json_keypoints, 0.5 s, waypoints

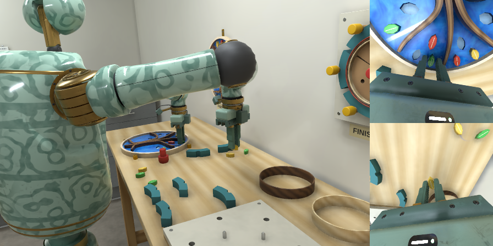R 506 -226 100, 0 0 -100, 99 11 0, 15. L 536 128 24, 0 1 -100, 76 65 0, 23. Base. Camera -104 -859 416, 54 80 -26, 81 -58 -8
{"right": {"points": [505.6, -226.3, 219.9, 488.5, -227.8, 99.9, 523.0, -223.9, 99.9]}, "left": {"points": [536.1, 126.9, 143.9, 552.3, 141.8, 23.9, 519.3, 113.6, 23.9]}, "base": [0.0, 0.0, 0.000]}

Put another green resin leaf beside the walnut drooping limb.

{"right": {"points": [505.6, -226.4, 219.9, 495.8, -227.0, 99.9, 515.6, -224.8, 100.0]}, "left": {"points": [535.4, 126.0, 171.1, 550.6, 139.8, 51.1, 519.4, 113.7, 51.1]}, "base": [0.0, -0.1, 0.000]}
